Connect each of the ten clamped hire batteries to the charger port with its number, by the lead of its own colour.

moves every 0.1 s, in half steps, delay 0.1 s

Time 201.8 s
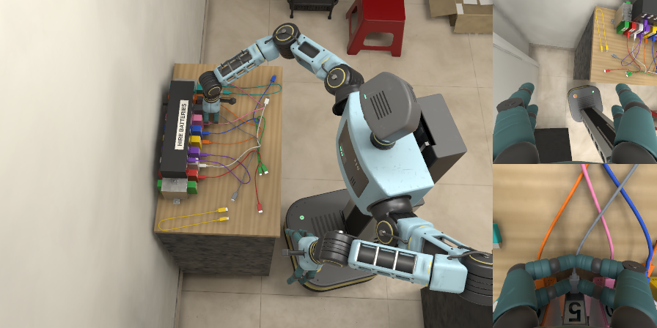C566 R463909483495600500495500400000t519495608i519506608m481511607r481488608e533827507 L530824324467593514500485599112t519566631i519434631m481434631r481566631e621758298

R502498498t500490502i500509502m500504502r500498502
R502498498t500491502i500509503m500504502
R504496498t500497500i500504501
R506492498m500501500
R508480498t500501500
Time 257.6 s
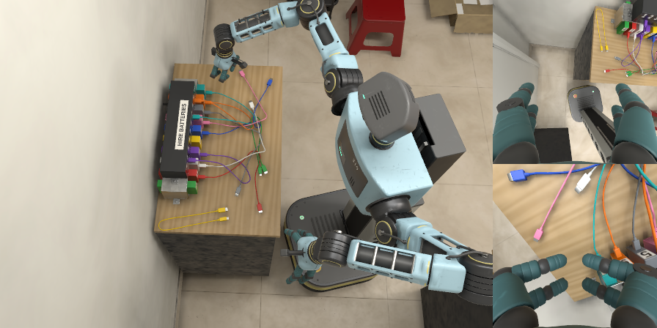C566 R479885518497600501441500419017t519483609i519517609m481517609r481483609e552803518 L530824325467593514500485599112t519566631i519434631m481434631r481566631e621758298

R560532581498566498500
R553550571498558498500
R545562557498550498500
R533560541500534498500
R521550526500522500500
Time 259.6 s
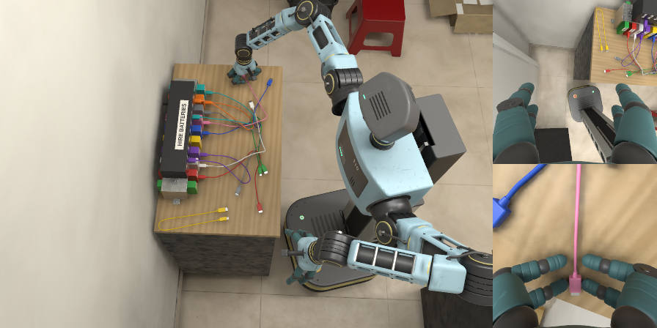C566 R495915527500600501411500453014t519484608i519515608m481516608r481484608e552810518 L530824324467593514500485599112t519566631i519434631m481434631r481566631e621758298

Rt500504501i500496501
Rt500504501i500496501m500502501r500499501
R502510500t500504501i500496501
Rt500504501i500496501
Rt500504501i500496501m500501501
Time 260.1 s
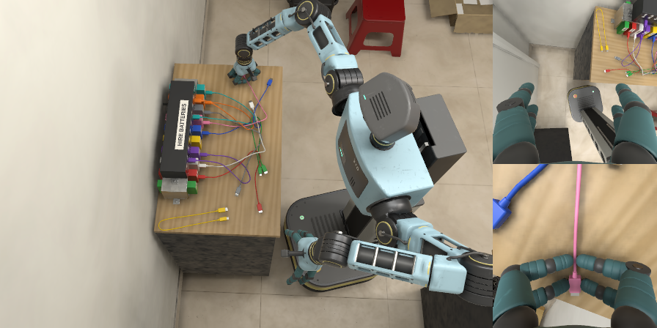C566 R495915527500600501411500453000t519492608i519508608m481515608r481485608e552810518 L530824324467593514500485599112t519566631i519434631m481434631r481566631e621758298

Rt500504501i500496501
Rt500504501i500496501
Rt500501500i500499500m500499500r500501500
Rt500502498i500496497m500496498r500505498
Rt500503497i500494496m500493496r500507496
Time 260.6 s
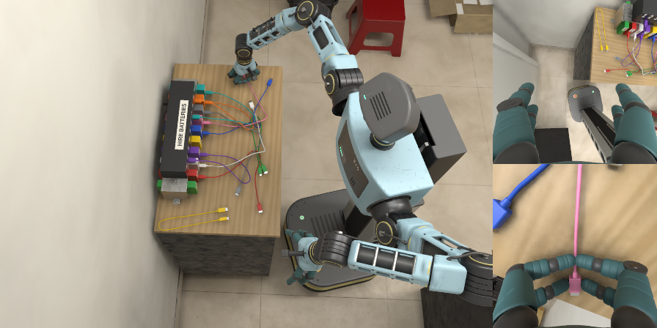C566 R495915527500600500411500453000t519494608i519508608m481515608r481486608e552810518 L530824324467593514500485599112t519566631i519434631m481434631r481566631e621758298

hold
R502508500i500494497
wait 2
R502500500t500504498i500493496m500492497r500507497
R502492500t500505497i500492495m500492496r500508496
R502480500
R502468500
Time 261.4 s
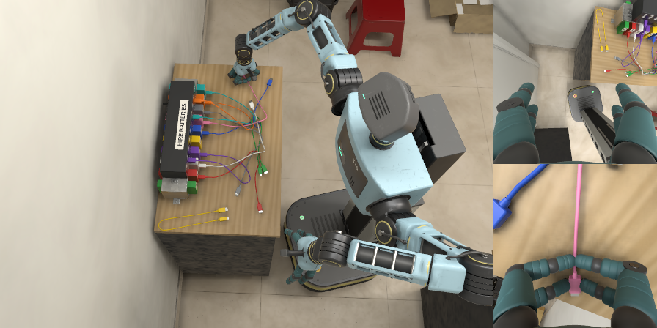C566 R495914527500600500411500453000t519494608i519507608m481514608r481487608e552809519 L530824325467593514500485599112t519566631i519434631m481434631r481566631e621758298

R502464498
R502468498
R502478498
hold
hold
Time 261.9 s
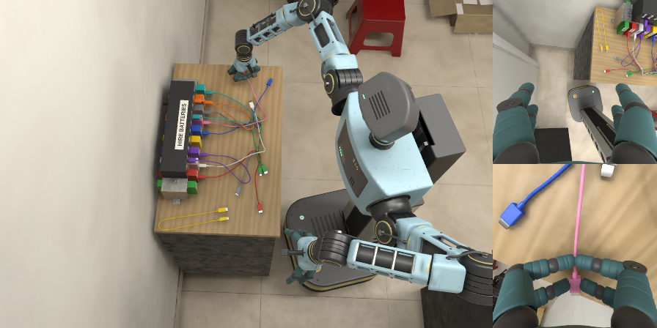C566 R495909527500600501411500453000t519494608i519507608m481514608r481487608e553805519 L530824324467593514500485599112t519566631i519434631m481434631r481566631e621758298

hold
R502484496500498500500
R504466492500494500500
R504440486500484500500
R506420480500474500500
R509404474500462502500
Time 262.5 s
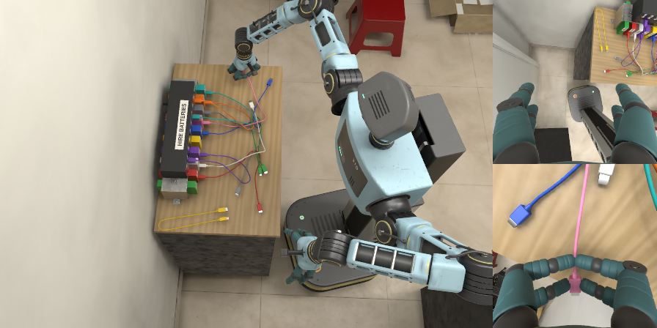C566 R495902526500600501414500449000t519494608i519507608m481514608r481487608e555798518 L530824325467593514500485599112t519566631i519434631m481434631r481566631e621758298

R509398470502454502500
R503404464502448502500
R497420454502444500500
R483454436500442500500
R468484419500440502500
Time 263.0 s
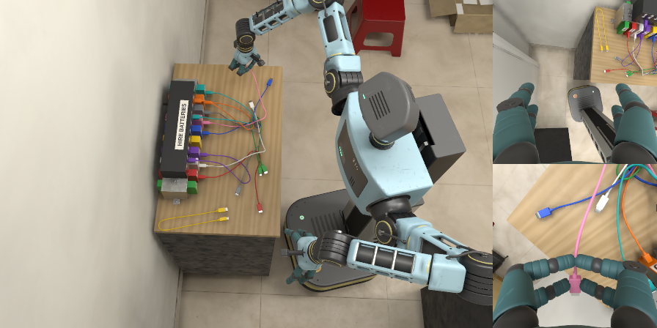C566 R495883518498600502438501422000t519494608i519507608m481514608r481487608e560786517 L530824324467593514500485599112t519566631i519434631m481434631r481566631e621758298

R456504409500440502500
R446510409500442502500
R434514417500446504500
R419516430500450504500
R405520450500458504500
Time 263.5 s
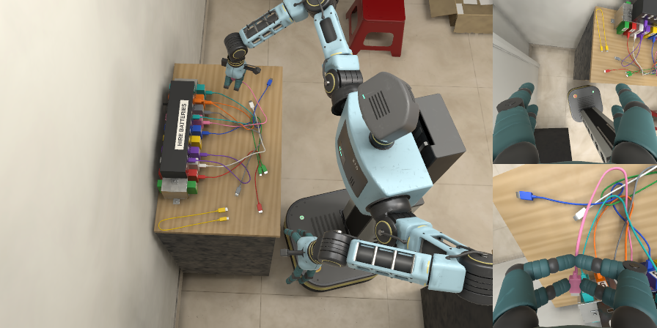C566 R484884500496600501477500403000t519494608i519507608m481514608r481487608e552802518 L530824324467593514500485599112t519566631i519434631m481434631r481566631e621758298

R399524468500468504500
R408526480500482502500e441622461
R426526489500492502500e445588457
R446522493
R464520495
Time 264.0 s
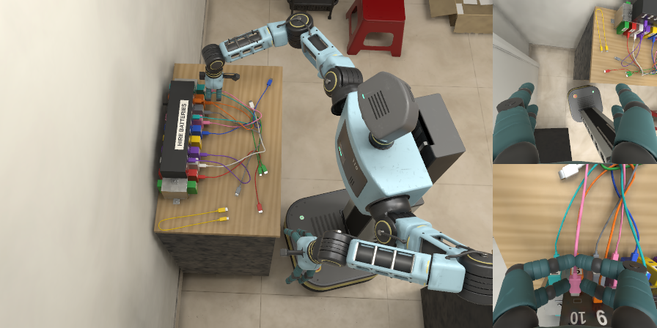C566 R464889494496600499495499400000t519494608i519507608m481514608r481487608e540827511 L529824325467593514500485599112t519566631i519434631m481434631r481566631e621758298

hold
R492506500
hold
hold
hold
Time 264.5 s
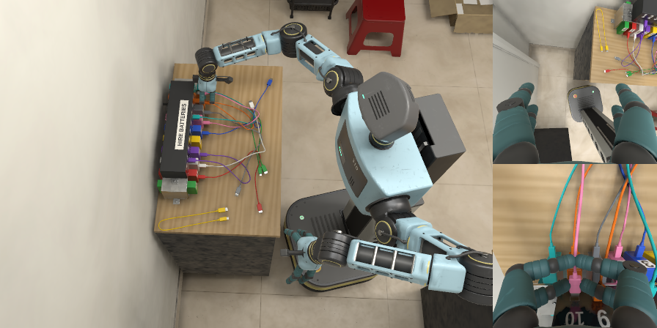C566 R460892494495600500495500400000t519494608i519507608m481514608r481487608e538830509 L530824324467593514500485599112t519566631i519434631m481434631r481566631e621758298

R500498500t500506496i500491494m500491494r500509494
R496498502i500490493m500490493r500511493
R494498502m500489493
R492498500t500506495
R492498500
R492500500
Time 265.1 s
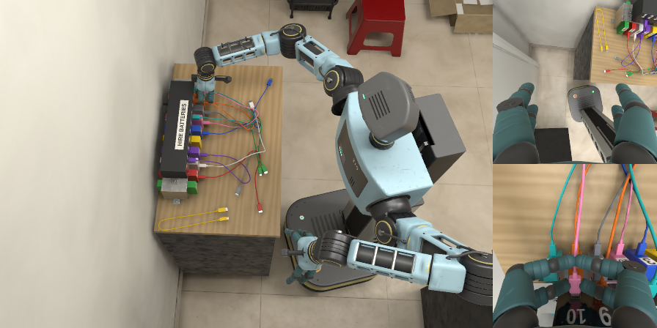C566 R459891495495600500495500400000t519494608i519506608m481513608r481487608e537830508 L530824325467593514500485599112t519566631i519434631m481434631r481566631e621758298

R494500500502500500500
R494500500
hold
hold
hold
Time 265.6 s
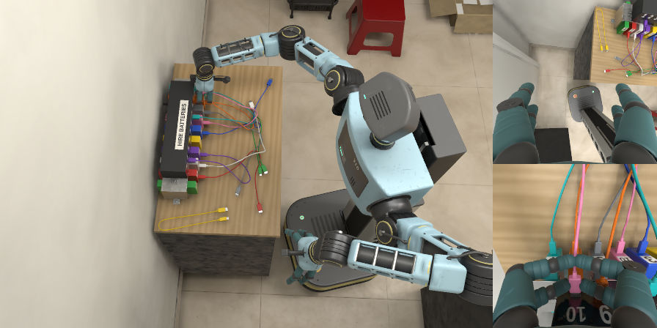C566 R458892495495600501495500400000t519494608i519506608m481513608r481487608e536831507 L530824324467593514500485599112t519566631i519434631m481434631r481566631e621758298

hold
R494500500t500508494i500488490m500487491r500513490
R490500500t500512489i500483483m500482484r500519483
R488502500i500482482m500481483r500520482
R486502500t500512489
R484502500m500481483
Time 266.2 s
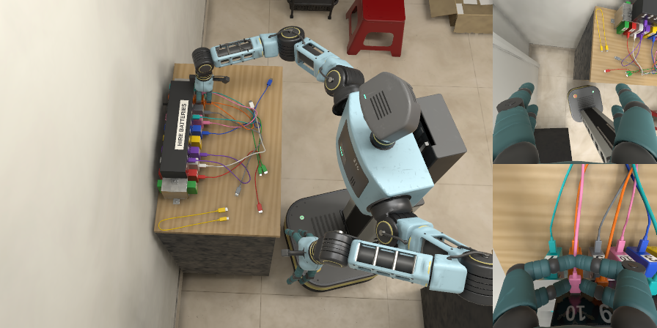C566 R457892495494600501495500400000t519495607i519505607m481513607r481488608e535831506 L530824324467593514500485599112t519566631i519434631m481434631r481566631e621758298

R482502502
hold
hold
hold
hold
R494502500t500510491i500484485m500482485r500518484
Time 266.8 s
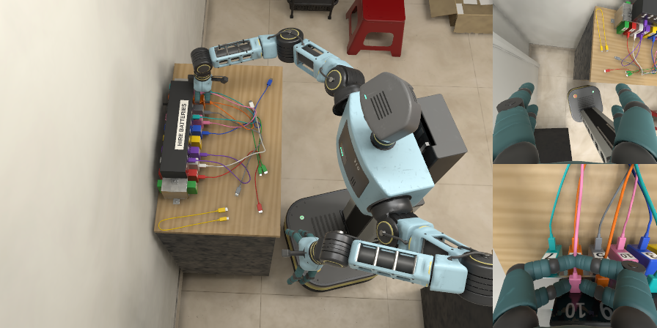C566 R456892495494600501495500400000t519495607i519505607m481513607r481488608e534832505 L530824324467593514500485599112t519566631i519434631m481434631r481566631e621758298

R498502500t500502496i500493493m500489493r500511492
R500500500t500493501i500505500m500499500r500501499
R502500500t500490502i500510502m500502502r500497501
R502500500t500490503i500511503m500502502
R502500500i500508502m500502502r500498501
R502498500t500498501i500503501m500502502
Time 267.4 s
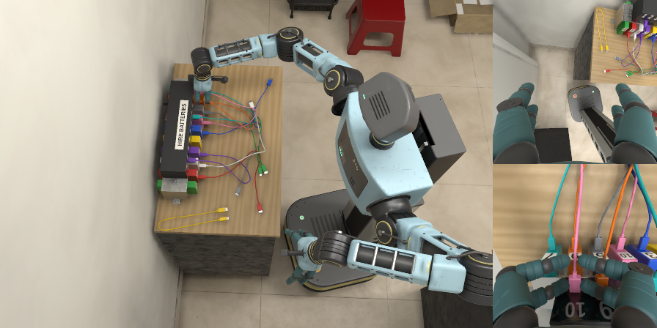C566 R456891494494600501495500400013t519485609i519514609m481514608r481485609e535831506 L530824324467593514500485599112t519566631i519434631m481434631r481566631e621758298

R506492500t500501500m500503502
R514482498i500499500r500501500
R522472494m500502502
R533462473500510500500m500500501
R539460447500522500500m500499500
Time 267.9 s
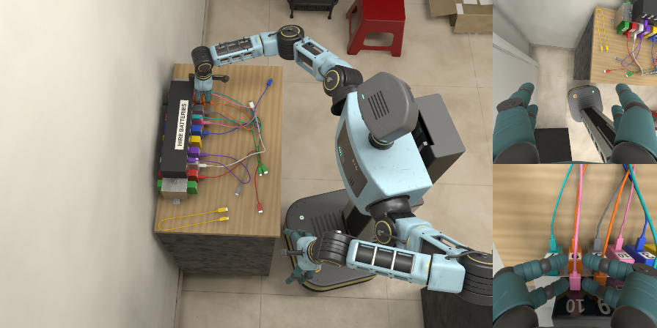C566 R458888494494600501495500400014t519485609i519515609m481517610r481485609e537829509 L529824325467593514500485599112t519566631i519434631m481434631r481566631e621758298

R536470421500538498500m500499499
R528484403498550498500m500499499
R520494394498560498500
R516498394498566498500
R516500396498570500500
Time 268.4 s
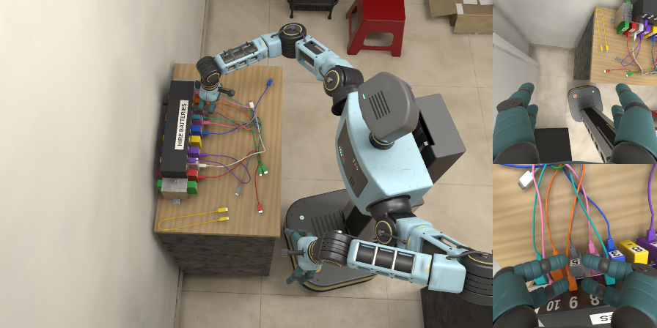C566 R464884476496600502463501407014t519485609i519515609m481516609r481485609e535832506 L530824324467593514500485599112t519566631i519434631m481434631r481566631e621758298

R516500400498572500500
R516502402498574500500
R514502404498576498500
R514500406498578500500
R514500408498578500500
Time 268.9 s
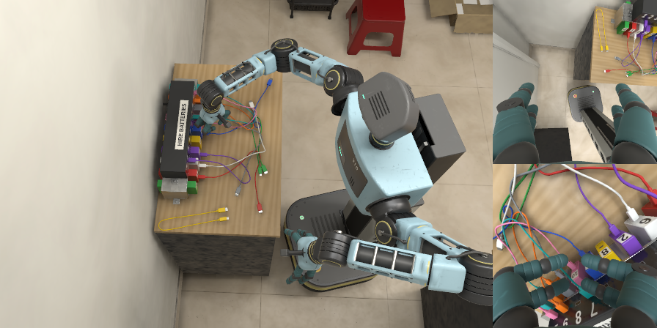C566 R467884455498600503420500440014t519485609i519515609m481516609r481485609e529841496 L530824324467593514500485599112t519566631i519434631m481434631r481566631e621758298

R514500408498580500500e471530443
R514502410498580500500e469516449
R514502410498580500500e467504453
R514500410498580500500e469502453
R514500410496580502500e469500451
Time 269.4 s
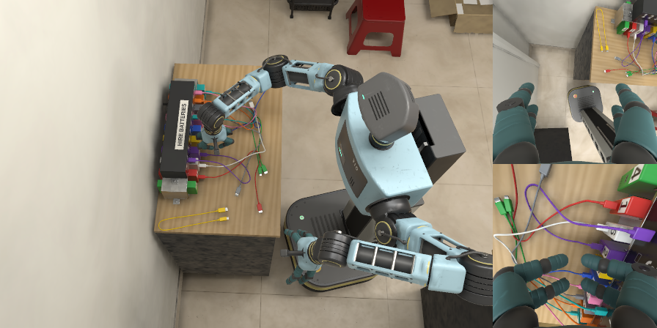C566 R470885435500600503400500496014t519485609i519515609m481516609r481485609e522844485 L530824324467593514500485599112t519566631i519434631m481434631r481566631e621758298

R514502410496580502500e473504447
R514502410498580502500e475508441
R514504410498578500500e475504439
R514508408498578502500e479506436
R514514408498576502500
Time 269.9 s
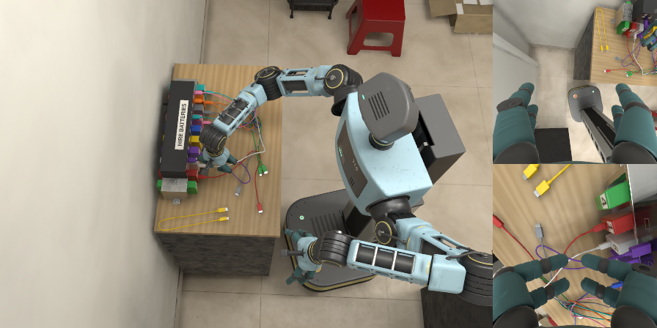C566 R472886415501600502415500552014t519485609i519515609m481516609r481485609e517845472 L530824324467593514500485599112t519566631i519434631m481434631r481566631e621758298

R516522408498574502500
R516528408498572502500
R516536406498570502500
R514540406498566502500
R514542408498560502500
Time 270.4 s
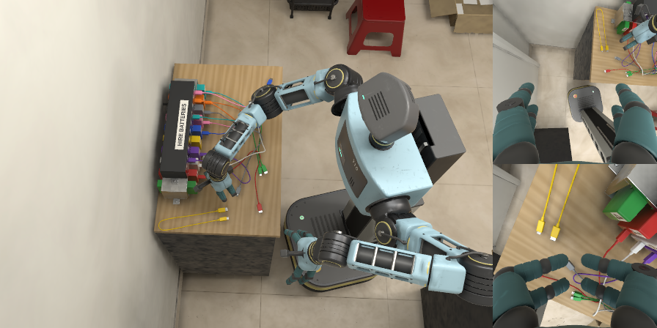C566 R475892395501600501455499589014t519485609i519515609m481516609r481485609e516850455 L530824324467593514500485599112t519566631i519434631m481434631r481566631e621758298

R514540414498550504500
R511534430498536504500
R509526448500522502500
R507514472
R502506488498504502500
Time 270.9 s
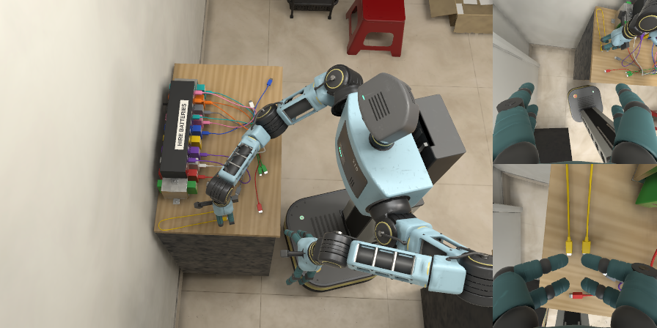C566 R477899379500600501483499599014t519485609i519515609m481516609r481485609e518852442 L530824324467593514500485599112t519566631i519434631m481434631r481566631e621758298

hold
hold
R502498502500500500500
hold
hold
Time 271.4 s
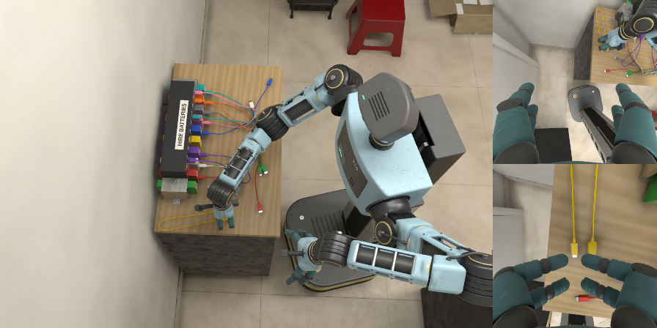C566 R477900378500600500484500599014t519485609i519515609m481516609r481485609e519852441 L530824324467593514500485599112t519566631i519434631m481434631r481566631e621758298

R492510500
R482524500
R468544497498498500500
R462560495498496500500
R468564495
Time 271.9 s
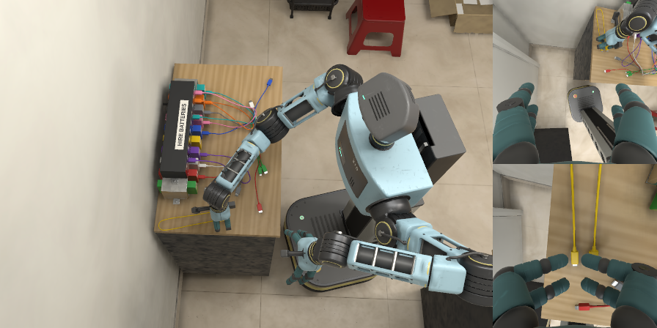C566 R472906377501600500483500599014t519485609i519515609m481516609r481485609e518850438 L530824324467593514500485599112t519566631i519434631m481434631r481566631e621758298

R482560500
R494544502
R500532502
hold
R502512504
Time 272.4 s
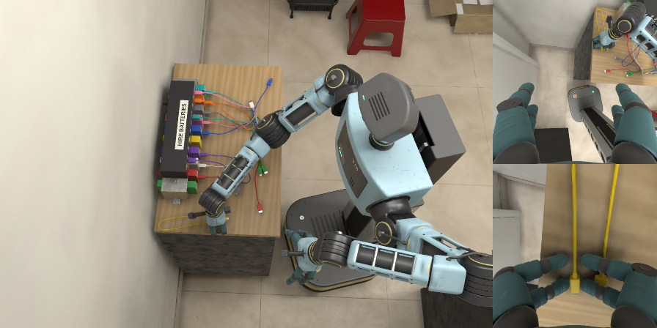C566 R470915376500600500483500598013t519485609i519515608m481514608r481485609e519850434 L530824324467593514500485599112t519566631i519434631m481434631r481566631e621758298

Rt500504501i500496501m500496501r500504501
Rr500504501
Rt500504501i500496501m500498501r500502501
Rt500505501i500496501m500502501r500499501
Rt500505500i500496500
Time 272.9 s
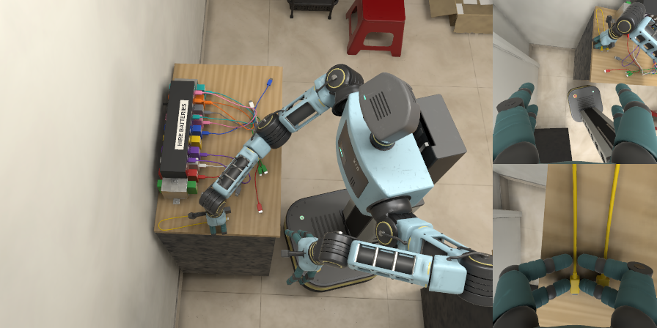C566 R470915376500600500482500598003t519491609i519510608m481513608r481487608e519850434 L530824324467593514500485599112t519566631i519434631m481434631r481566631e621757298

Rt500505501i500496501
Rt500504501i500496501
Rt500504501i500496501
Rt500501500i500499500m500500501r500500501
Rt500502499i500497498m500497499r500503499
Rt500503497i500494496m500494497r500506497
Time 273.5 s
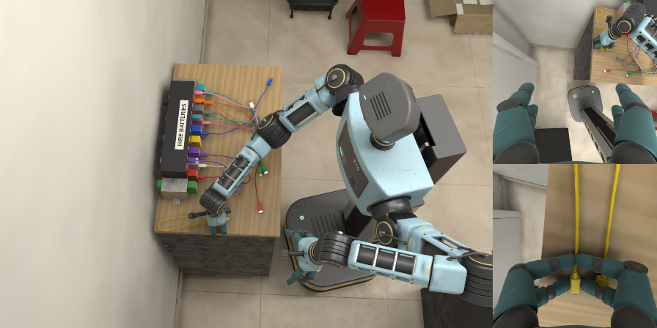C566 R470915376499600499482500598000t519495609i519508609m481514609r481487609e519850434 L530824324467593514500485599112t519566631i519434631m481434631r481566631e621758298

Rt500504497i500493496m500493497r500507497
Rm500494497r500506497
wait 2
R502502504t500505497i500492495m500493496r500507496
R502494504
R502482504m500492496e492494508
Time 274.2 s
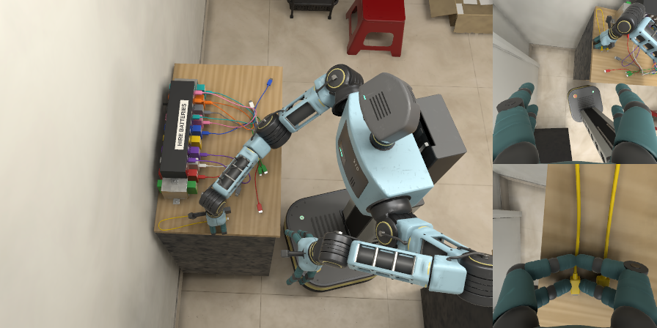C566 R470915376500600500482500598000t519495608i519508608m481512608r481488608e519850434 L530824324467593514500485599112t519566631i519434631m481434631r481566631e621758298

R502470504r500508495e490492510
R502464504i500491494e490492510
R502468504
R502480502
R502490502
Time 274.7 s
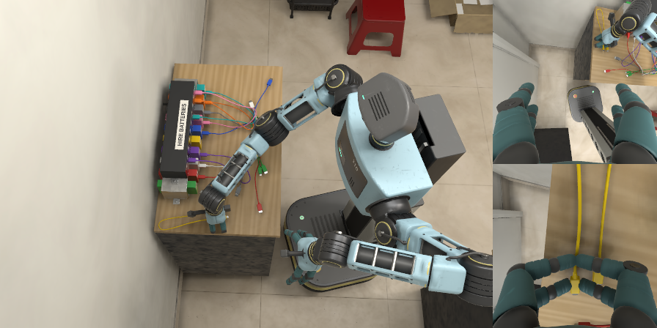C566 R470909376500600500483500598000t519495609i519507609m481512608r481488608e518849436 L530824324467593514500485599112t519566631i519434631m481434631r481566631e621758298

hold
hold
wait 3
R502500504
hold
hold
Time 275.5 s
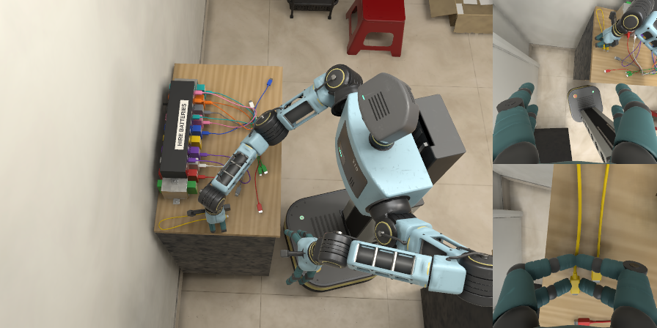C566 R470909377500600500483500598000t519495609i519507609m481512608r481488608e518849436 L530824324467593514500485599112t519566631i519434631m481434631r481566631e621758298

R502500504
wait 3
R502492502
R504482504
R508468506
R512454508
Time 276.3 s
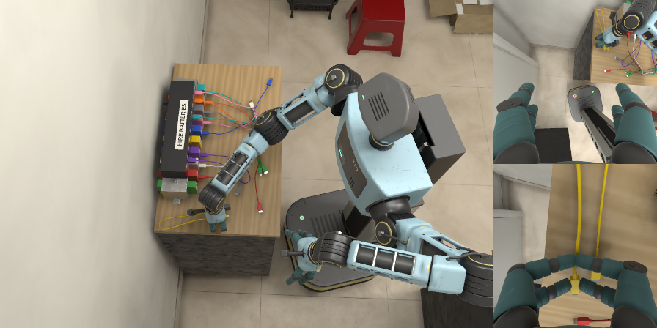C566 R470907377500600500483500598000t519495609i519507609m481512608r481488608e518849438 L530824324467593514500485599112t519566631i519434631m481434631r481566631e621758298

R516440510
R520428512502498500500
R522414514502496500500
R524400514500494498500
R528386517500492498500e478474520
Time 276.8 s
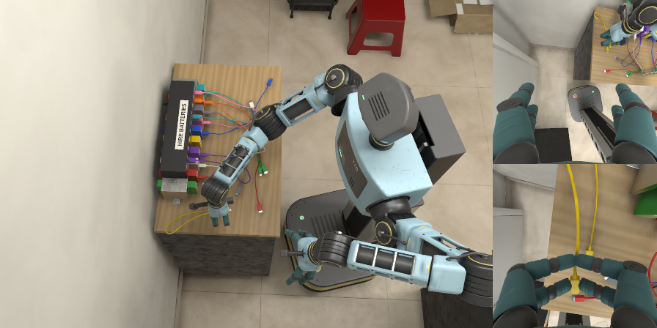C566 R473893379499600500481500598000t519495609i519507609m481512608r481488608e516849442 L530824324467593514500485599112t519566631i519434631m481434631r481566631e621758298

R530374519498492498500e467456529
R532362521492490498500e457436545
R532354521484488496500e453418557
R532350521472486491500e457408571
R534348521462484489500e466406583
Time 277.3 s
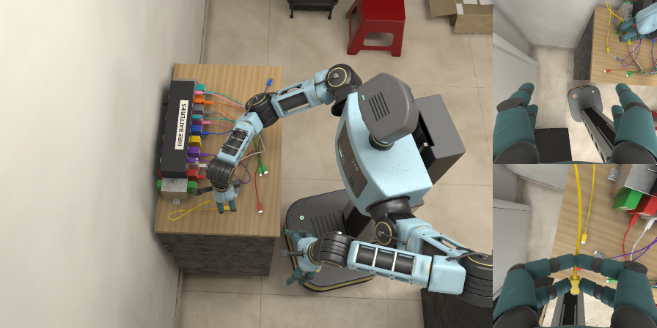C566 R480865382500600493474506596000t519495609i519507609m481512608r481488608e508835453 L530824324467593514500485599112t519566631i519434631m481434631r481566631e621758298

R534346521454484489500e478412586
R532344521448484489500e490430578
R528344517448486491500e499442568
R522344512450486491500e499450544
R512350500458486493500e496454514
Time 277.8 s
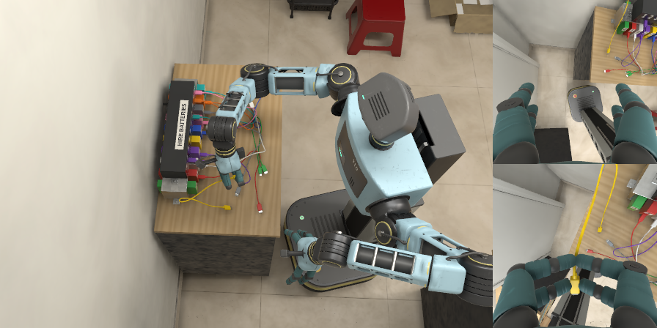C566 R486832385508592461465539585000t519495609i519507609m481512608r481488608e505820468 L530824324467593514500485599112t519566631i519434631m481434631r481566631e621758298

R500362488466486495500e490452484
R492394478478488500500
R488424476486490502500
R490444478492492502500
R490450482496494502500
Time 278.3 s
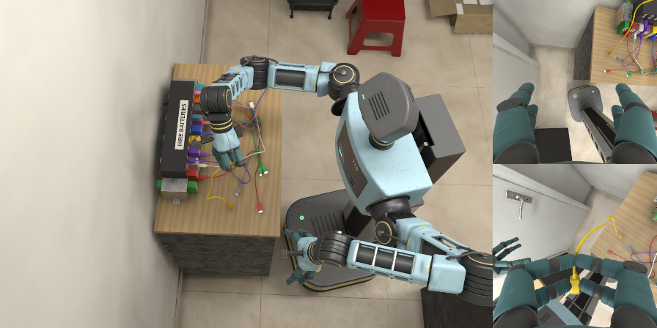C566 R485808382514582445459555572000t519495609i519507609m481512608r481488608e503811463 L530824324467593514500485599112t519566631i519434631m481434631r481566631e621758298

R486456480498494502500
R482468476
R481494472500498502500
R483520474500498502500
R494536484
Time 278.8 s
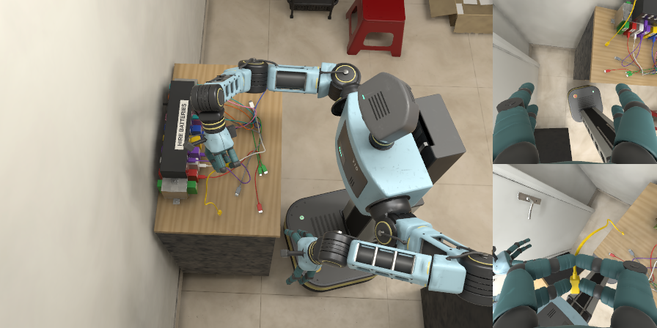C566 R482802376515582445456555570000t519495609i519507609m481512608r481488608e502807456 L530824324467593514500485599112t519566631i519434631m481434631r481566631e621758298

R508544500
R530558521502500502500
R549574537506500502500
R569586553514500502500
R583594566520500504500
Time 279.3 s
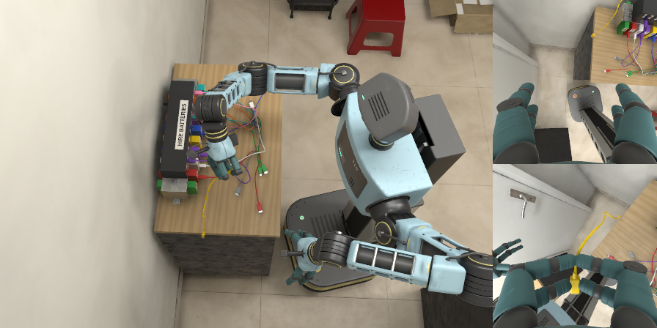C566 R486814378514583447455553571000t519495609i519507609m481512608r481488608e504816464 L530824324467593514500485599112t519566631i519434631m481434631r481566631e621758298

R585600576526500507500
R580604584530500507500
R566606593534500509500
R552608599536496513500
R534602601536478517500
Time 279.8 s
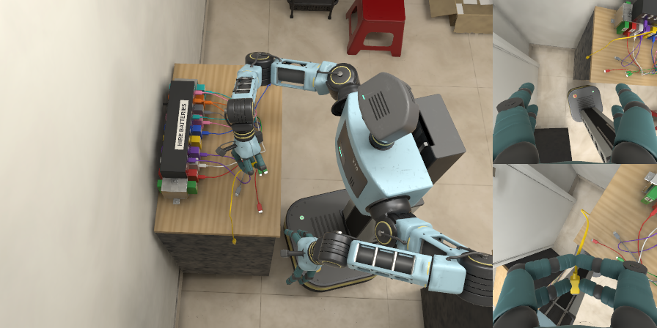C566 R502836395508593464452536580000t519495609i519507609m481512608r481488608e511825481 L530824324467593514500485599112t519566631i519434631m481434631r481566631e621758298

R518594596534458521500
R504584590530438521500
R498576584526426519500
R492566580522418516500
R488560576520412512500
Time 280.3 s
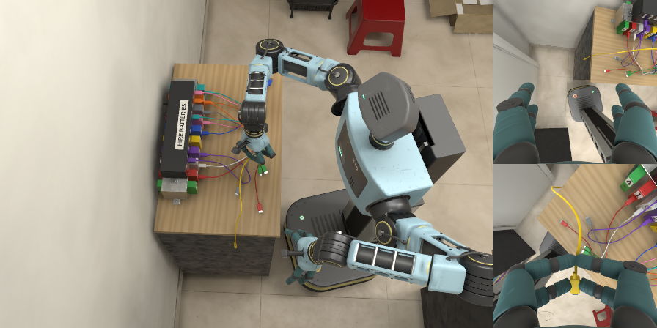C566 R504856415502599486422510561000t519495609i519507609m481512608r481488608e520827494 L530824324467593514500485599112t519566631i519434631m481434631r481566631e621758298

R485556570518408510500e531490539
R481554566518406508500e527488535
R477552564516406506500
R475550558512410504500
R483534540508436502500
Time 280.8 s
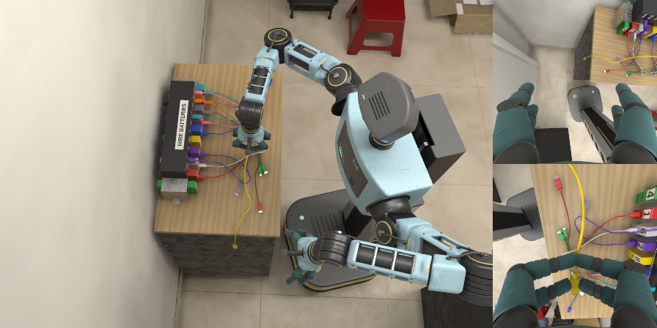C566 R500868430500600500400500498000t519495609i519507609m481512608r481488608e526825502 L530824324467593514500485599112t519566631i519434631m481434631r481566631e621758298

hold
hold
hold
R502500500
hold
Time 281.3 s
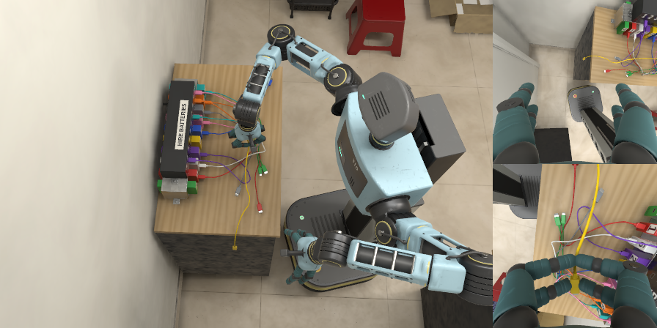C566 R498872434499600502403500477000t519495609i519507609m481512608r481488608e527825503 L530824324467593514500485599112t519566631i519434631m481434631r481566631e621758298

R498504504502492500500
R488518520504466500500
R473536533504436502500
R463550543504416502500
R455556543502408502500
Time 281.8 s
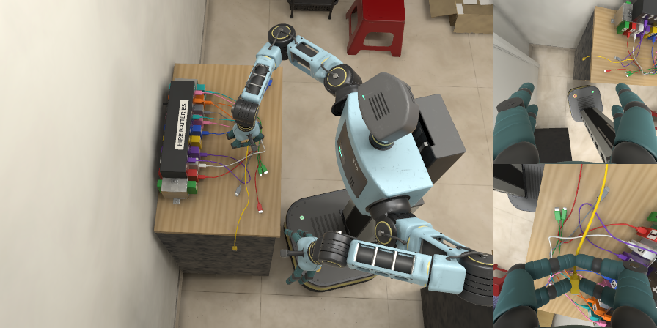C566 R495876438498600504411500455000t519495609i519507609m481512608r481488608e529825505 L530824324467593514500485599112t519566631i519434631m481434631r481566631e621758298

R449560541502406502500
R445562535502408504500
R441566529502410504500
R437570525502414504500
R436578521500422504500
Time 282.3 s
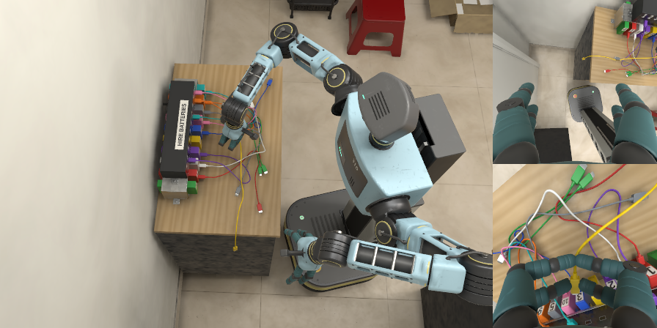C566 R483889446495600503459500409000t519495609i519507609m481512608r481488608e531827505 L530824324467593514500485599112t519566631i519434631m481434631r481566631e621758298

R434584517500434504500
R438578513500456504500
R444568509
R454550505e479518472
R466532503
